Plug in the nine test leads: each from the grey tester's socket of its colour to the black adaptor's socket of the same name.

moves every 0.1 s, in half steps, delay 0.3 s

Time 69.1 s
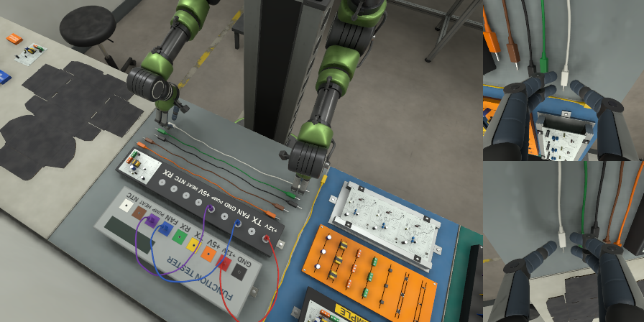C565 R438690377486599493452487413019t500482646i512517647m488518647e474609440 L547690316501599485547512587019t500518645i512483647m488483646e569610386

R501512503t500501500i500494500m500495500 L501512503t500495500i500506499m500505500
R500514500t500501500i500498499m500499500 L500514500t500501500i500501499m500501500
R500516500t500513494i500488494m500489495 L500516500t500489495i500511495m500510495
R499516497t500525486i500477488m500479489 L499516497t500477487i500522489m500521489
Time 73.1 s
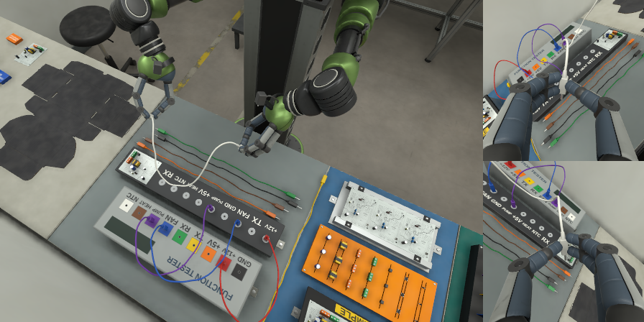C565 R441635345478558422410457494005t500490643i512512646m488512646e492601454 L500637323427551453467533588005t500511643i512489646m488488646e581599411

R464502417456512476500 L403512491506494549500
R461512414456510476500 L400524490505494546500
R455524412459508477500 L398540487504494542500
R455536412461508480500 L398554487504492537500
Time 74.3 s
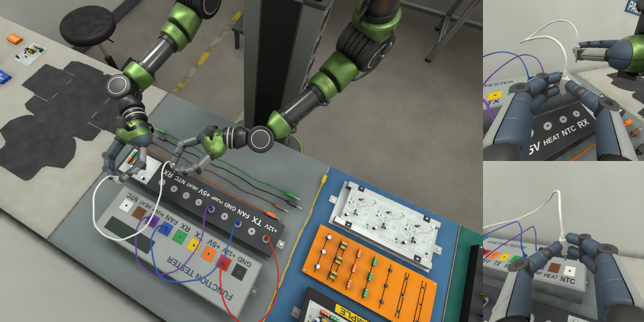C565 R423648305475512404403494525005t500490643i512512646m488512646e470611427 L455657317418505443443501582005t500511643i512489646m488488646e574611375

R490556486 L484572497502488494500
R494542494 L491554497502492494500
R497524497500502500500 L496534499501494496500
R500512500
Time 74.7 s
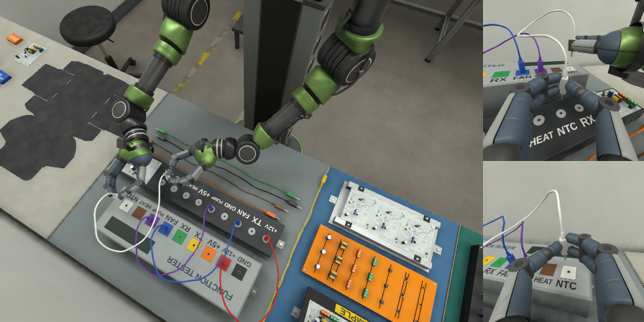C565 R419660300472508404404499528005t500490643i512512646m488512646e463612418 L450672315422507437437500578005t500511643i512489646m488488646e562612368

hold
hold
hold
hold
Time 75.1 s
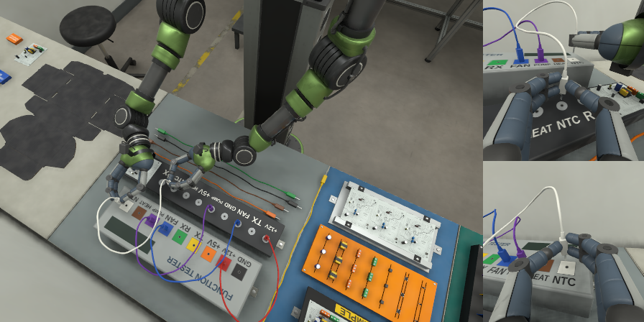C565 R419663299471508405404499529005t500490643i512512646m488512646e461612416 L449676315424508435435501576005t500511643i512489646m488488646e558612366

hold
R499506502501500498500 L501506503
R499512502499502496500 L501512504502502501500
R497516501 L501514504
R499516502 L501514503t500471482i500529484m500526487
R501514503 L500514500
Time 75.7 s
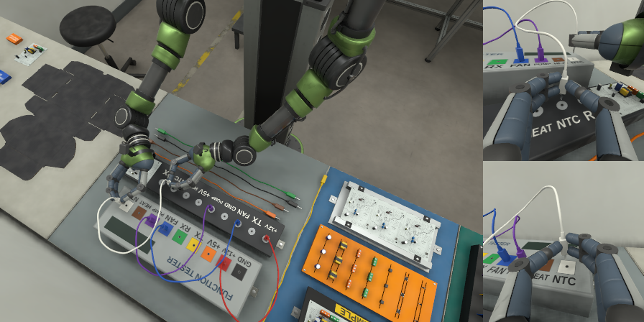C565 R419664299471508405404500529005t500490643i512512646m488512646e461612416 L449677315424508435435501576005t500511643i512489646m488488646e558612366

R501514503 L500516500
R502518501t500530481i500471484m500473485 L501518503
R502522501 L501522503
R502526501 L501526503
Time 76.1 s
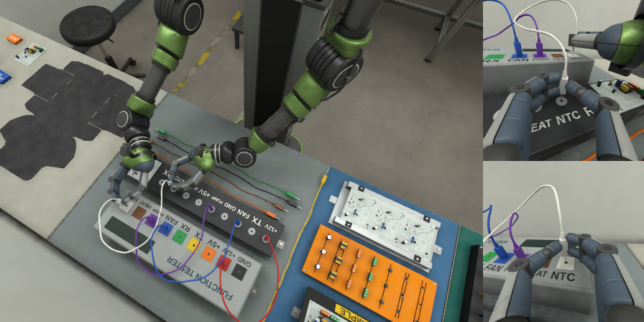C565 R418667300471508405405501530005t500490643i512512646m488512646e460612414 L449679315424509436436500577005t500511643i512489646m488488646e555612364

R501528503 L502530501
R502530501 L502532501
R502530501 L502530501
Lt500470481i500527485m500526486
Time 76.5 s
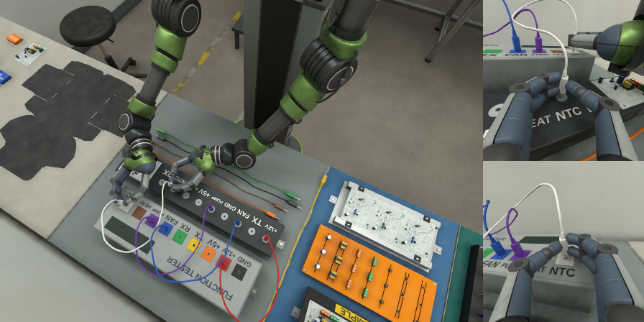C565 R419670300470508405405501530005t500490643i512512646m488512646e458611411 L449683315423508436436500577005t500511643i512489646m488488646e550611362

R500522500 L502522501
hold
hold
hold
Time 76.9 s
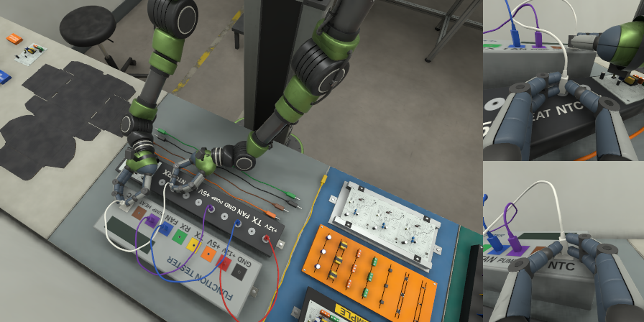C565 R419672300470507405405500530005t500490643i512512646m488512646e456610409 L449684315423507436436500577005t500510643i512489646m488488646e546610359

hold
R502516501t500517492i500485494m500486494 L504516501t500484492i500515494m500514494
R500514500t500501500i500499500m500499500 L504514499t500501500i500501500m500501500
R500510500t500498500i500501500m500501500 L504512499t500502500i500499500m500499500
R500508500t500497500i500502500m500502500 L504508499t500503500i500498500m500498500
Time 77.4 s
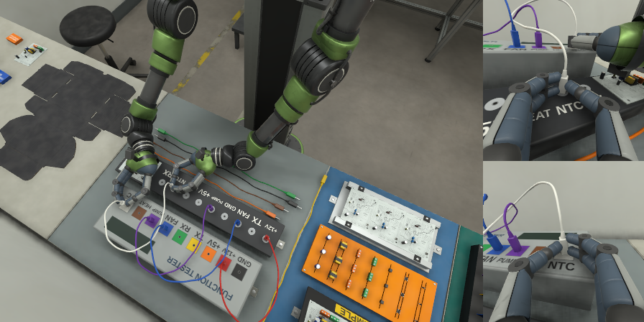C565 R419672300470507405405500530005t500490643i512512646m488512646e456611409 L449685315424506436436501577005t500510643i512489646m488488646e546610359

R501502504t500497500i500503500m500503500 L506504502t500502500i500498500m500497500
R503496510t500498500 L511498506
R506492524i500502499m500504500 L522494516m500497500
R513488541t500500499m500504500 L535488527t500499500m500497500
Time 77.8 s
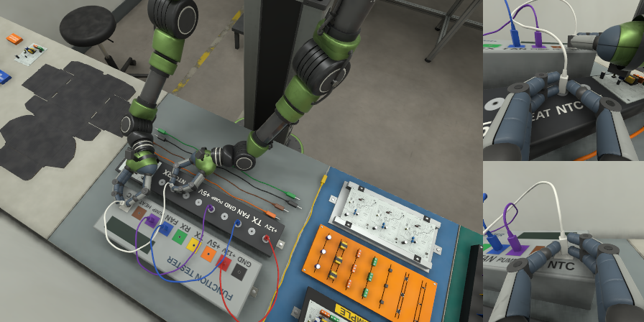C565 R418672300470508405404500530010t500487644i512514647m488513646e457611410 L449685315424508436436501577010t500513643i512486647m488487646e548611361

R522478569 L558478546i500500499
R530470589500500500500i500501500 L574470560500500500500
R531470585506498506500t500498501 L572470555498506499500t500502501i500497500m500499500
R527474567515496512500t500497502i500501500 L555474541495512496500t500504502
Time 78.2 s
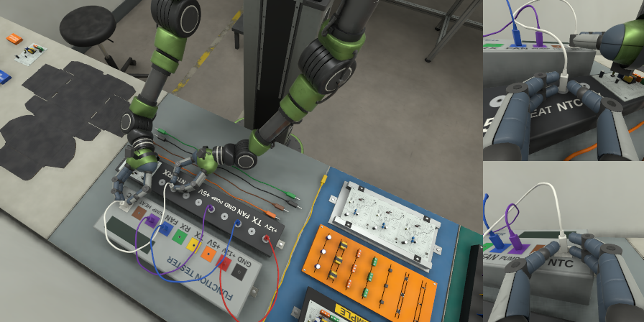C565 R419671303471509405404501530014t500486643i512516646m488517646e461612416 L452684317424509436436500577012t500514643i512485647m488484646e557612365

R521480550521494518500t500496502 L543478524494516494500t500505502
R517486542525494519500 L539482516493518491500
R516488544527494520500t500498501 L542484513493518489500m500499501
R518488545529494521500 L547484512493518489500
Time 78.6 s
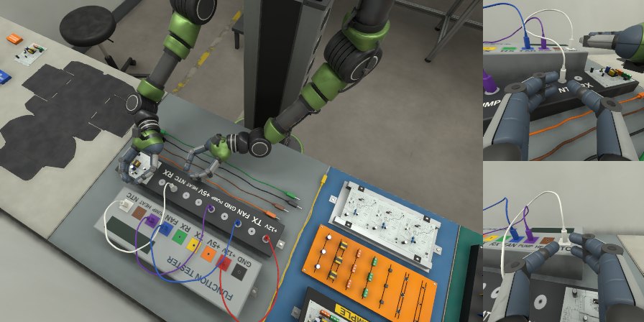C565 R424666316472512405404496528016t500484644i512517646m488518646e472611429 L462679326421509439439502579016t500516644i512483646m488483646e572611373

R519486547531496521500 L550484509492516487500t500501500
R519488547532496524500 L552484508491516482500
R517490548532496524500 L556486505492514480500
R515492548534496523500 L557486501493512478500
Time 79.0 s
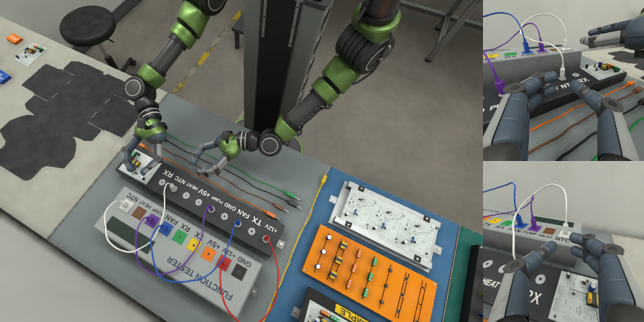C565 R427665323473524407404481522019t500481645i512517646m488518646e480609436 L469676328416512447448509585019t500518645i512483647m488482647e578610380

R512494549534494523500 L560488498492510474500
R512494549534494523500 L561488496493510472500
R511496553536492523500 L566490494492510468500
R510498555537492522500 L569490491492508463500
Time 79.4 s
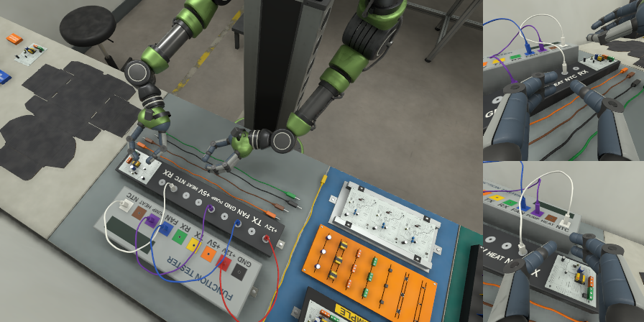C565 R430663331471537412408465515019t500481645i512517646m488518646e485607443 L478674329414519453456518588020t500519645i512482647m488482647e582607389

R508500556537490522500 L573490486493508459500
R505504557537488522500 L576492483494508457500
R503506556538486520500 L579494479495508454500
R501510556538486518500 L578496477496508452500
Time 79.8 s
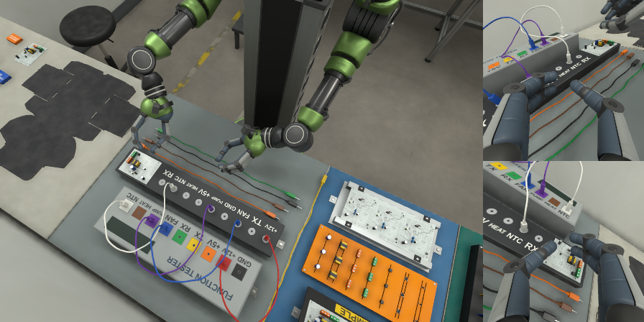C565 R432663340470551419413451502019t500481645i512517646m488518646e489605448 L489672328416533457466529589020t500519645i512482647m488482647e581604400

R500510555538484513500 L579498475496510452500
R498514554536484511500 L578500472496510452500
R496516552536482511500 L576502472498510451500
R496518547535482508500 L574504471500512451500
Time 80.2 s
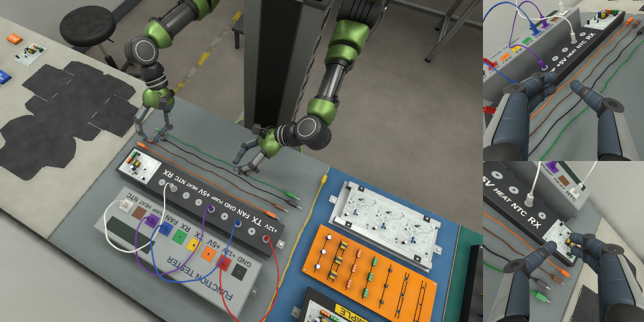C565 R432665349469564429419443484019t500481645i512517646m488518646e490603450 L502672325425552460479539590020t500519645i512482647m488482647e575603406

R497522545536480506500 L573506469500512451500
R495526543537478505500 L571510468502514452500
R494528540537476505500 L568512469502514452500
R495532538537474503500 L566516468504514453500
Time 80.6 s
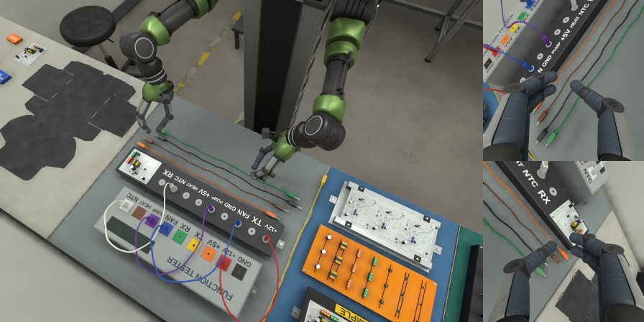C565 R432668358472575440425444464019t500481645i512517646m488518646e490604449 L515673320439571464496543590020t500519645i512482647m488482647e572604404

R494534534538474501500 L562520469504516453500
R494538530539472499500 L557526471506516453500
R493540525539472499500 L552530474508518454500
R495542521539472499500 L544532477509518457500
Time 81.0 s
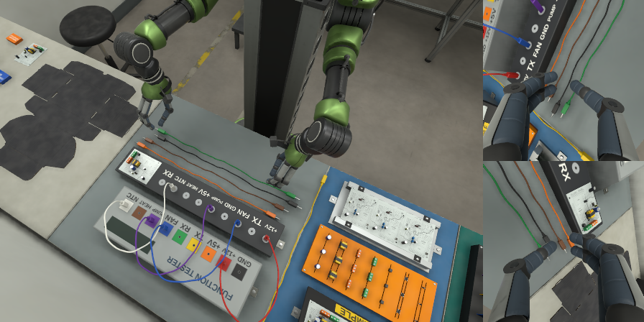C565 R431673365478586453433452444019t500481645i512517646m488518646e486606446 L527675315458585469514540590020t500519645i512482647m488482647e570606398

R494540517537472498500 L534532482510518461500
R495538513533474497500 L526532488510516465500
R497532508527480497500 L515528493508514471500
R498524506520484497500 L510522497505512479500
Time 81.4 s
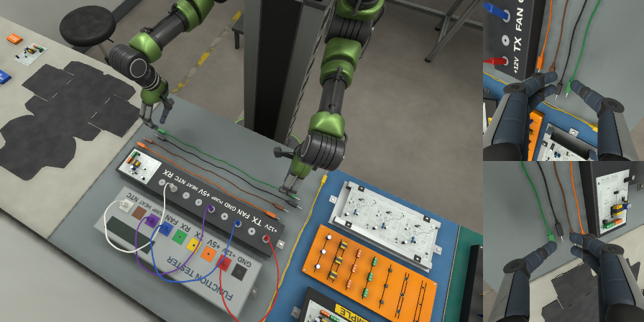C565 R430680370485594470443467425019t500481645i512517646m488518646e479609440 L536680311478595476533530590020t500519645i512482647m488482647e569609389

R499514502
L502506501502504494500
hold
R501500503
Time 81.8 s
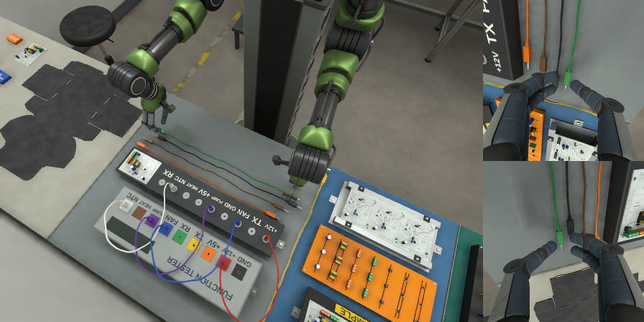C565 R430685371489598483452480415019t500481645i512517646m488518646e475610435 L539685310491598482544520588020t500519645i512482647m488482647e568610383

hold
hold
hold
R501512503504500499500 L502514507503504497500
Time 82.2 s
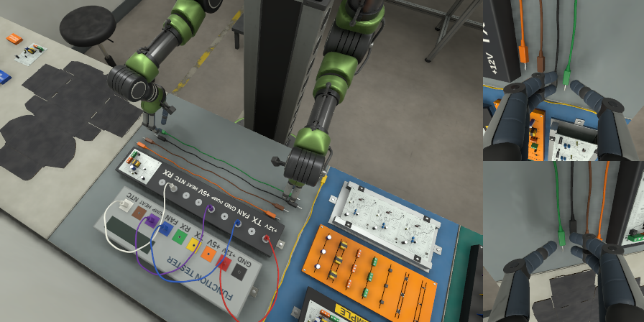C565 R430686371490598484453481414019t500481645i512517646m488518646e474610435 L539686310493598482545519587020t500519645i512482647m488482647e568610382

R501526504510500497500 L505526510508506496500
R501534504512500496500 L503534510510506495500
R501532503510500495500 L502532505510502495500
R500522500508500496500 L501524503508500494500
R501514503505500498500
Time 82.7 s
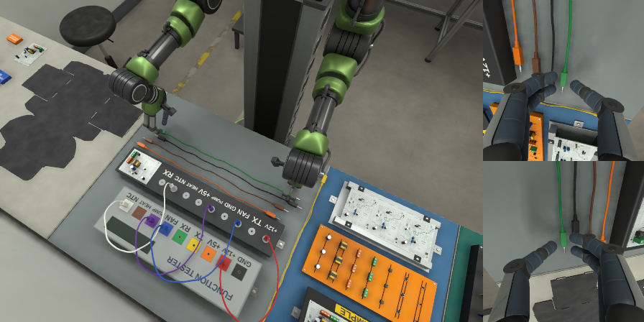C565 R430689372491599488453485413019t500481645i512517646m488518646e473611433 L539689311494599486547515587020t500519645i512482647m488482647e567611381

R505506510 L506506508
R509502516503500499500 L509502516
R511500523 L513500522502500501500
R513498524500500500500 L513498524
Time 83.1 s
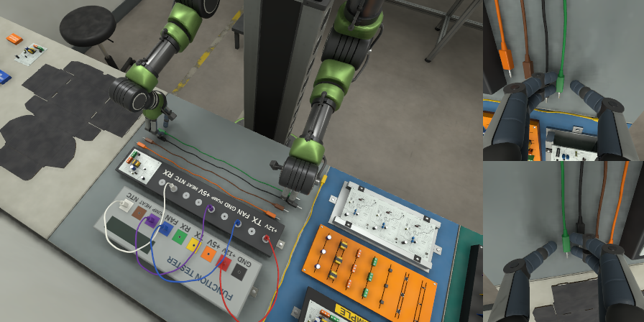C565 R430692372493599491453489413019t500481645i512518646m488518646e471611431 L539692311496599489548511587020t500519645i512482647m488482647e566611378

R509490518497500501500i500500501 L509492516497500501500
R506482508495500502500 L503484510494500500500m500501499
R499476496496502511500 L498476499489500496500
R498474489498502516500 L493472491486498493500
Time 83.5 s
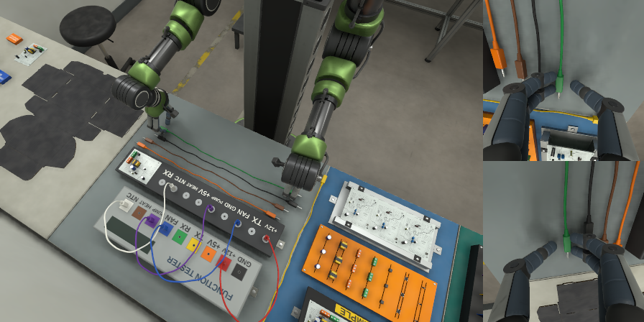C565 R432692375493599492453489413020t500481645i512518646m488518646e473611434 L541692315496599490548511587020t500519645i512482647m488481647e567611381

R497480490499502515500 L494480492487498493500
L495488496
hold
R502498501499500502500
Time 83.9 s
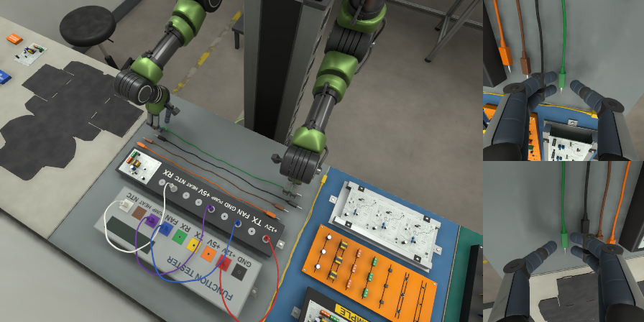C565 R431688374486599490453485413020t500481645i512518647m488518646e474610436 L541688314499599483548515587020t500519645i512482647m488483646e569610383

hold
hold
hold
R499520497506504496500 L501520498506498496500
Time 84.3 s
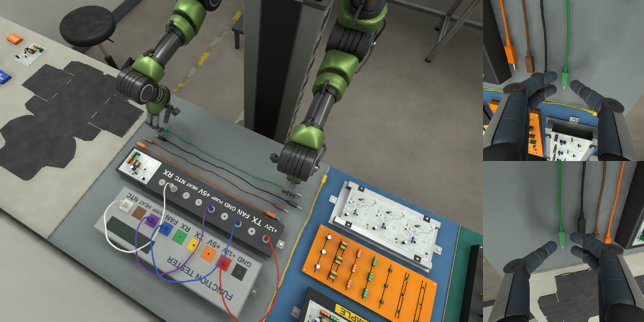C565 R431687374484598490453484413020t500481645i512518647m488518646e474610437 L540687314500598482547516587020t500519645i512482647m488483646e570610384

R498538495511506493500t500504500i500495499m500497500 L500538494511494493500t500497501i500504500m500503501
R498540495510506495500t500505500i500494499m500496500 L498540493t500496501i500505500m500504501
R499528497t500505500 L499528496t500496500i500505500m500504500
R500516500t500505500i500495500m500496500 L500518500t500494500i500505500m500506500
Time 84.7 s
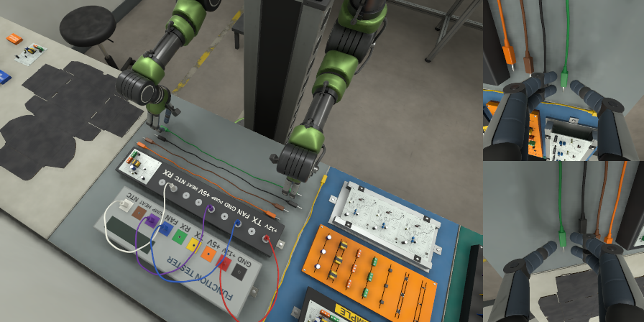C565 R431690374486599493451487414019t500482645i512518647m488518646e473611434 L540690313501599484547513587019t500519645i512482647m488483646e568611381

R502510501t500505500i500496500m500496500 L502512501500500500500t500494500i500505500m500506500
R500514500500500500500t500499500i500501500m500496500 L500514500t500495500i500505500
Rt500506497i500494497m500495498 L499516497t500494497i500507497m500506497
R499516497t500518491i500483492m500484493 L499518496t500482490i500517492m500517492
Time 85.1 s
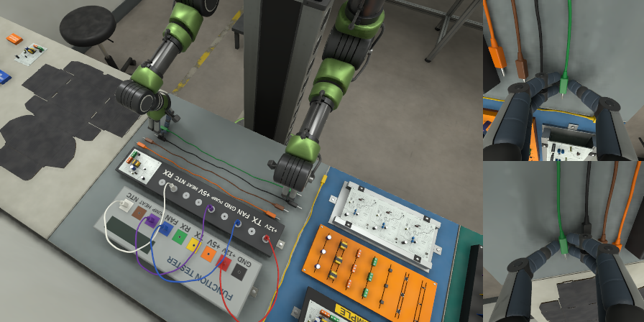C565 R431693374487599496450490414009t500487645i512513647m488514647e471611432 L540693313503599487545510588009t500513646i512487647m488487647e567611379

Rt500529483i500473486m500475487 L498516495t500471481i500526485m500526485
R499504496t500532480i500472486m500473486 L498506495t500468479i500528484m500528484
R499492496t500531480 L497494497t500469480i500527485m500527485
R499476496495500502500 L496476499495500502500
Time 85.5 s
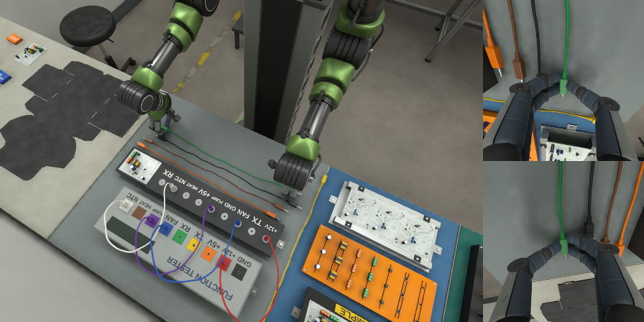C565 R431694374487599496450490414006t500489643i512512646m488512646e471611431 L540694313503599487546510588006t500512643i512489646m488489646e567611378

R501460496490500505500t500530481i500473486 L496460501490500505500t500470481
R506454500487500508500 L498454506487500506500
R508456503487500508500 L499456508487500506500
R506468502 L500470506
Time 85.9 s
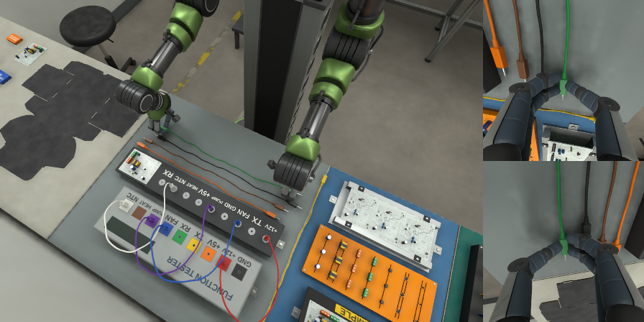C565 R431691373486599494450488414005t500490643i512512646m488512646e472611433 L540691312502599485545513588005t500511643i512489646m488489646e568611380

L499484504495500502500
R500494500
hold
hold
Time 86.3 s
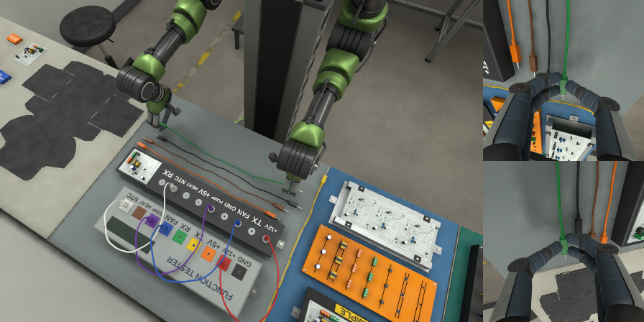C565 R432685373483598488451481415005t500490643i512512646m488512646e474610438 L539685313499598479545519587005t500511643i512489646m488489646e570610384

hold
R504488501494504500500 L499488504498496506500
R506476500487510500500 L496474505496494511500
R510458497479516499500 L492458506493488519500
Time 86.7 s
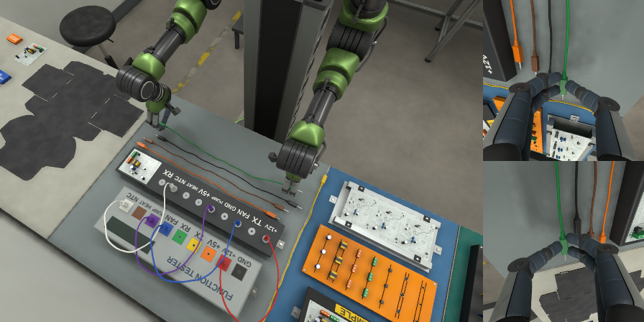C565 R432685373483598488451481415005t500490643i512512646m488512646e475610438 L539685313499598479545519587005t500511643i512489646m488489646e570610385

R510446495473520499500 L485446507489484524500
R513434492467524497500 L480436508489482530500
R514426490463528497500 L476428508489480532500
R515424486461530497500 L472424507490478535500
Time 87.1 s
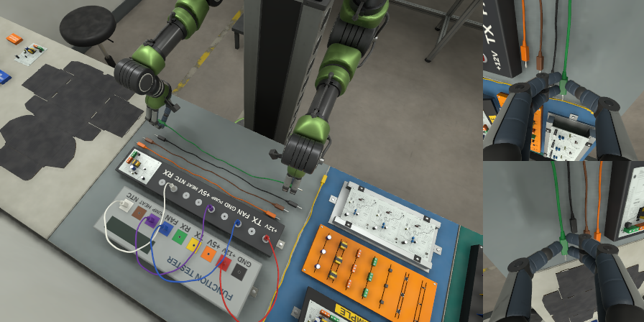C565 R433680372482596480444474421005t500490643i512512646m488512646e478609442 L538680314492597476538525589005t500511643i512489646m488489646e571609389

R516422485461530497500 L469424504490478535500
R516424480460530499500 L465426502491480537500
R516426478458530498500 L461426501491480537500
R515428476459530496500 L460428499491480537500
